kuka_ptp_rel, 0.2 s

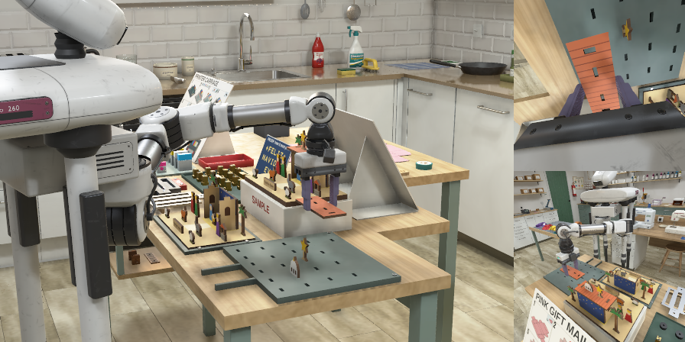R joints -52 105 83 93 75 96 62, 770 36 968, 1 0 -100, -97 26 -1, 57. Torso joints 569. Base. Camera -355 -1253 1483, 57 78 -25, 81 -59 -1

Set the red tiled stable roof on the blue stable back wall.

PTP_REL {A1 -7.31, A2 0.36, A3 -2.38, A4 4.88, A5 -1.21, A6 0.89, A7 1.90}
GRIP(47.0)
